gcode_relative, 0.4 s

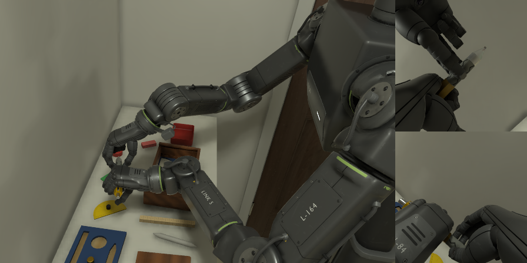R 536 41 960, 8 19 -98, 95 29 14, 11, tips 13 27 104, 20 51 105, 5 50 105, -9 36 47, -19 36 43. L 552 92 914, 62 22 -75, -76 -4 -64, 21, tips 15 0 104, 17 -32 56, 5 -35 53, -8 -31 49, -18 -30 47. Base. Camera 338 636 1516, 3 -82 -57, -99 -12 12

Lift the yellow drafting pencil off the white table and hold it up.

T1 G91 G1 X0.0 Y-4.6 Z-2.3 A11.7 B3.5 C1.2 S16.4
T1 M100 (thumb) -1.1 -7.7 0.7
T1 M100 (index) 0.3 5.9 0.1
T1 M100 (middle) 0.4 6.3 0.6
T2 G91 G1 X-0.5 Y-0.7 Z-0.1 A-0.3 B0.0 C-0.3 S22.6
T2 M100 (index) 0.2 -1.9 -1.4
T2 M100 (middle) 0.0 1.5 0.5
T2 M100 (ring) -0.4 -1.0 -0.5
T2 M100 (little) -1.2 -0.5 -0.6
